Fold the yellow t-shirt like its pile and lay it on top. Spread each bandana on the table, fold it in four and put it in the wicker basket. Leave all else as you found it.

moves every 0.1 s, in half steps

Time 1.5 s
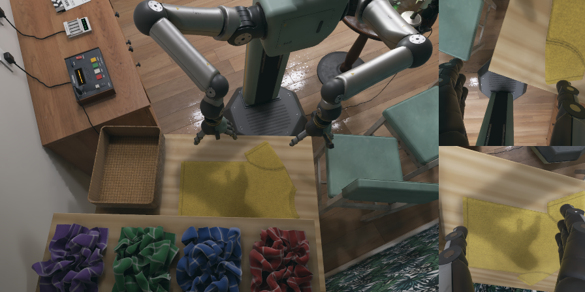C568 R494768367500600501596499527126t500425645i523574647m500574647r477574647e450671422 L587775367499600500404499473126t500576645i523426647m500426647r477426647e649693404

R501498501 L501498501
E505490
E517465
R501498504 E532436
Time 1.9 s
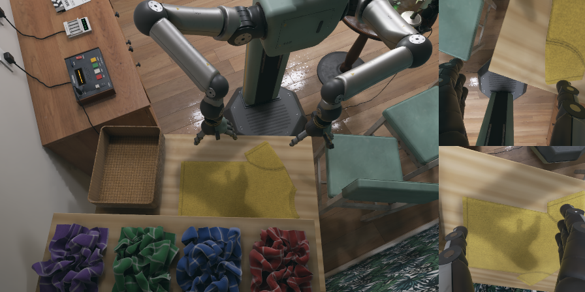C568 R494768366500600501596499526126t500425645i523574647m500574647r477574647e450671422 L587775367499600500404499473126t500576645i523426647m500426647r477426647e649693404

E542416
E542417
E530439
hold
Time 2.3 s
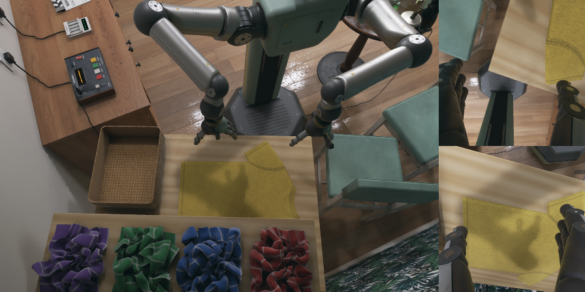C568 R494768367500600501596499526126t500425645i523574647m500574647r477574647e450671422 L587775367499600500404499473126t500576645i523426647m500426647r477426647e649693404

hold
hold
hold
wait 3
E511501
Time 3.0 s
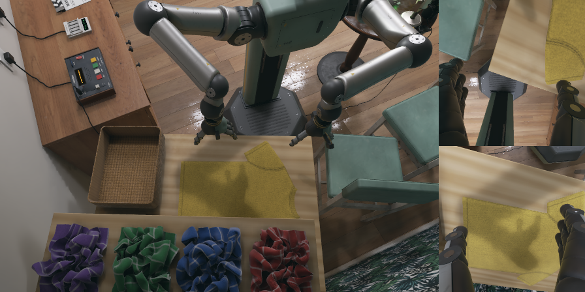C568 R494768367500600501596499526126t500425645i523574647m500574647r477574647e450671422 L587775367499600500404499473126t500576645i523426647m500426647r477426647e649693404

E536503
E569506
E601509
E624512
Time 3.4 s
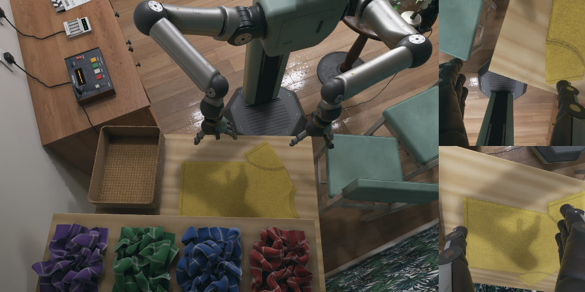C568 R494768367500600501596499526126t500425645i523574647m500574647r477574647e450671422 L587775367499600500404499473126t500576645i523426647m500426647r477426647e649693404

E634513
E629512
E610510
E580507
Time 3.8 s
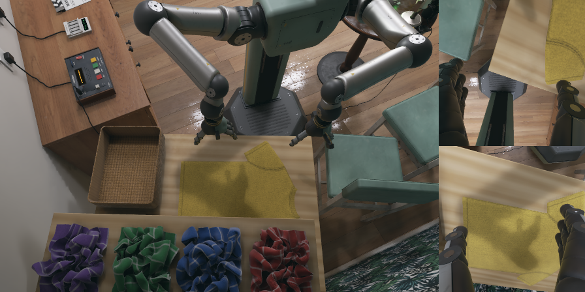C568 R494768367500600501596499526126t500425645i523574647m500574647r477574647e450671422 L587775367499600500404499473126t500576645i523426647m500426647r477426647e649693404

hold
hold
hold
hold
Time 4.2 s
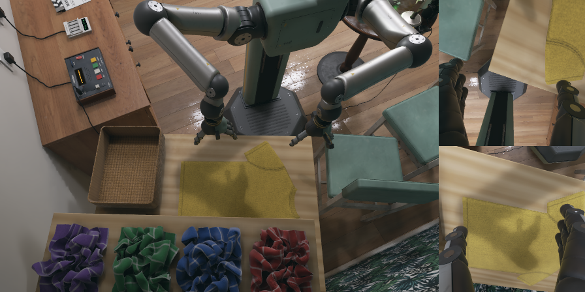C568 R494768367500600501596499526126t500425645i523574647m500574647r477574647e450671422 L587775367499600500404499473126t500576645i523426647m500426647r477426647e649693404

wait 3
E495500
E475498
E444494
E410491
